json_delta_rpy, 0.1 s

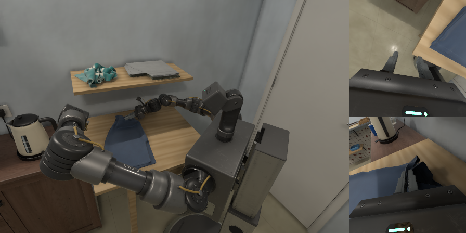R 725 -158 903, 68 60 -43, 66 -75 0, 6. L 561 324 949, 0 0 -100, -34 -94 0, 50. Base. Camera -48 624 1623, 39 -75 -54, -86 -50 7

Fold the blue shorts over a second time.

{"right": {"position": {"x": -9.0, "y": 6.3, "z": 6.3}, "rotation": {"roll": 0.4, "pitch": -0.4, "yaw": -0.2}, "grip": 0.07}}
